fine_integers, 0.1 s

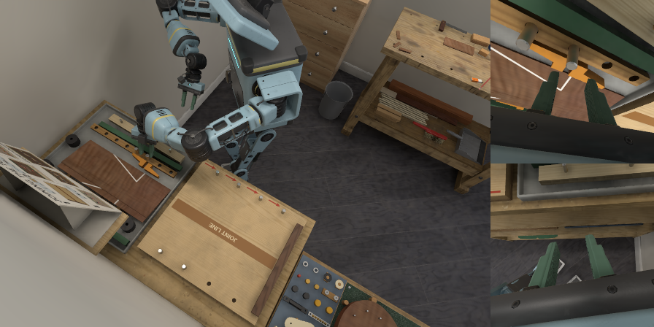R 309 8 153, 32 46 -83, 82 -58 0, 36. L 531 184 86, 21 38 -90, -87 50 1, 36. Base. Camera 370 916 1267, -20 -44 -88, -96 26 9
30892,764,15271,-24601,-12743,-7566,3579,53118,18437,8642,-13743,23727,3189,3585,0,0,0

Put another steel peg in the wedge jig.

30912,803,15214,-24617,-12744,-7527,3579,53261,17971,6545,-13663,23808,3059,3585,-3,9,2
